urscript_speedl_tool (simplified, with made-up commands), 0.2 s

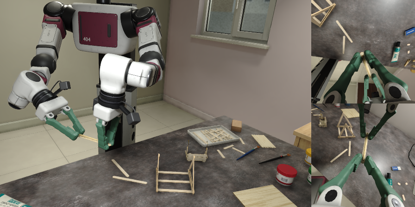R -208 340 625, 76 55 -35, -42 1 -91, 9. L -114 340 582, -13 99 6, -42 0 -91, 8. Camera 503, 2 35 94, 100 -6 0

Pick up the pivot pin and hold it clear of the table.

right: speedl(in_tool([0.000, 0.000, 0.000, 0.00, 0.00, 0.00]), a=5)
right: rq_move(255)
left: speedl(in_tool([0.005, 0.000, 0.000, 0.00, 0.00, 0.00]), a=5)
left: rq_move(198)
